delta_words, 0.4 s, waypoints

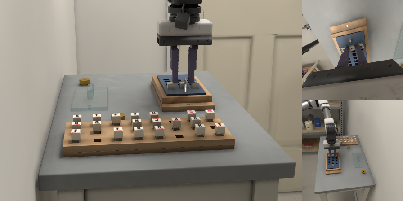R 69 253 980, 0 100 1, -99 0 -12, 24. Base. Camera 1168, 0 30 95, 100 0 0

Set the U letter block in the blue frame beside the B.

R left 14 up 27 near 41 cw 16 B500500500
